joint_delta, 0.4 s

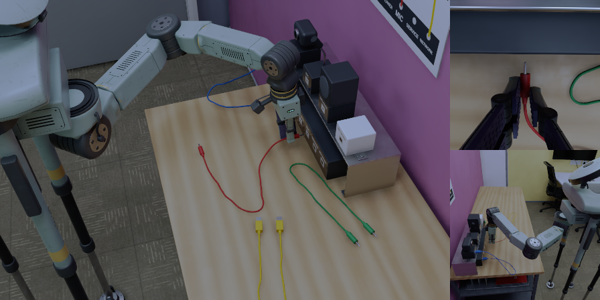R joints -50 96 78 104 86 96 124, 735 -24 46, 10 0 -99, 2 -100 0, 11. Torso joints 578. Base. Camera 388 -1043 1081, 12 69 -71, 97 -23 -6

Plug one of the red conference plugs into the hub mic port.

R505501502491502499496490 B500500500
